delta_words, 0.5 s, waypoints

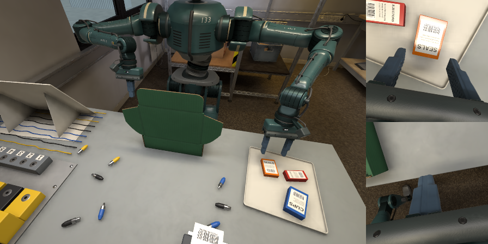R -236 440 669, -4 97 -24, -98 1 19, 0. L 336 507 391, -5 97 -26, -99 -1 14, 62. Base. Camera 581, 0 68 74, 100 0 0

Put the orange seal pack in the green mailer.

R right 0 L left 3 down 49 near 20 tipaway 0 B500500500
